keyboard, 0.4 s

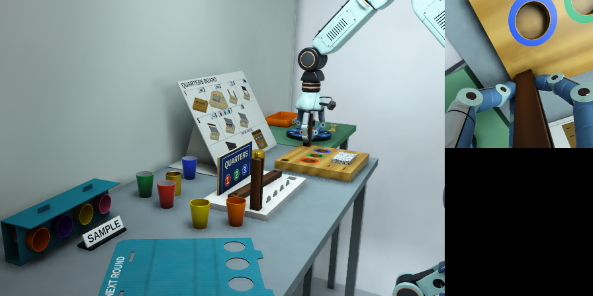R 288 339 1394, 1 100 -1, -100 1 -10, 15, tips 0 -10 146, 24 15 146, -8 2 145. Base. Camera 398, 0 26 96, 100 -1 0

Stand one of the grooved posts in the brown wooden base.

> z44 thumb 0 -22 1 index 13 7 0 middle -20 13 2
